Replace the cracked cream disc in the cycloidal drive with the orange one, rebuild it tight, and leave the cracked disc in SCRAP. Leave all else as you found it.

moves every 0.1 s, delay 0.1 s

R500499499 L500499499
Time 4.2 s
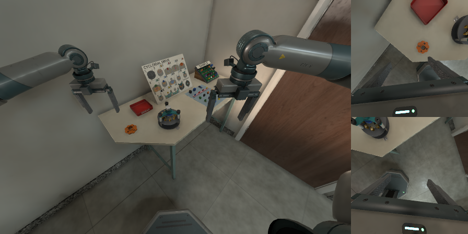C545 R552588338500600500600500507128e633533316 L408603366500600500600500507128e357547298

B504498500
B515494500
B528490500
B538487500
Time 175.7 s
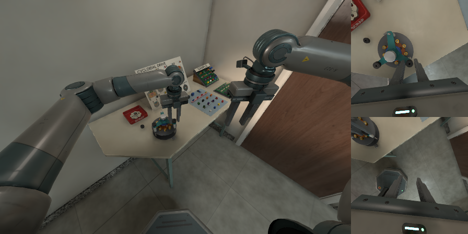C545 R560587331500600500600500507050e640534308 L499621366500600500591500541032e420560336

L499499499500430500500
L499499499500431500500
L500499499500446500500
L499500498500469500500e500500500
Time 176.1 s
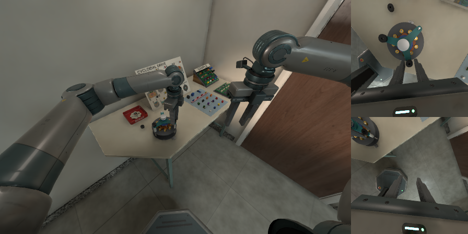C545 R560587331500600500600500507050e640534308 L499621366500600500530500595032e420561336

L499499499
hold
hold
L500499499501504500468
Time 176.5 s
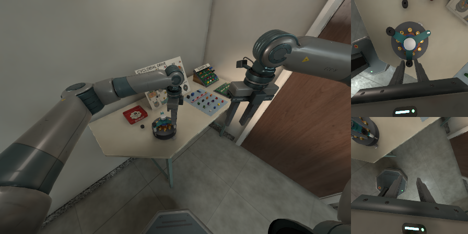C545 R560587331500600500600500507050e640534308 L499621366500600500513500599032e420561336

L500499499501523500500
L500498499501546500500
L500498499500562500500
L500498499500568500500
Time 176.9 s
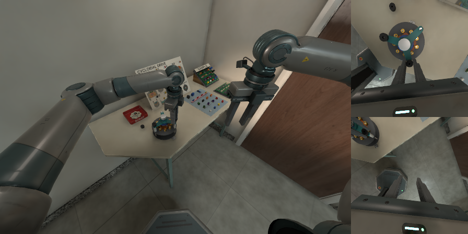C545 R560587331500600500600500507050e640534308 L499621366500600500545500589024e420561336

L500498499500569500500e500496500
L499498499500570500500
L499498499500570500500
L499498499500569500500
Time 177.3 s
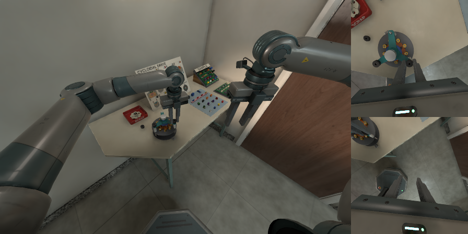C545 R560588331500600500600500507050e640534308 L499621366500600500597500525024e420560336

L499498499500569500500e499495500
L499498499500569500500
L499498499500569500500
L499498499500569500500
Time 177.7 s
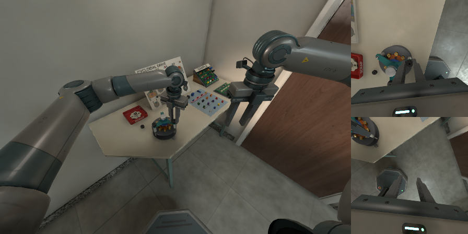C545 R560588331500600500600500507050e640534308 L499621366500600500582500443024e419558336

L499498499500569500500
L499498499500569500500e503497501
L499498499500569500500
L499498499500570500500
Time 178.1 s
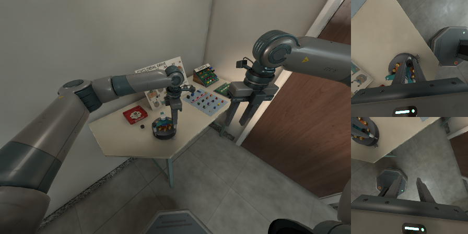C545 R560587331500600500600500507050e640534308 L499621366500600500512500401024e419558336

L499498499500570500500e500496500
L499498499501569500500
L499498499501569500500
L499498500501569500500
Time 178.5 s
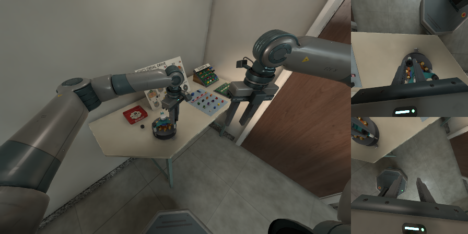C545 R560587331500600500600500507050e640534308 L499621366500600500441500419024e419556336

L499498500501569500500
L499498500501569500500e500496500
L499498500501569500500
L499498500501570500500
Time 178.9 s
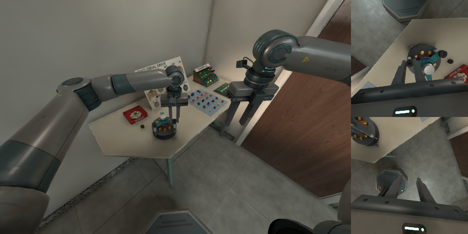C545 R560587331500600500600500507050e640534308 L499621366500600500400500502024e419556336

L499498500501567500500
L499498500501531500500
L500498500501485500510e501500500
L500498500501449500508
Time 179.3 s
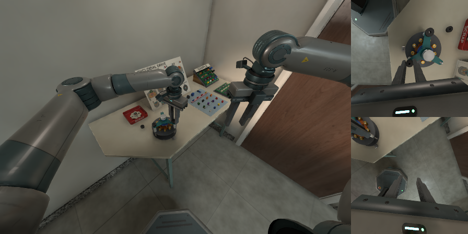C545 R560587331500600500600500507050e640534308 L499621366500600500421500561024e419556336

L500498499500434500500
L499499498500431499500e500503500
L499499499500430499500
L498499499500431500500
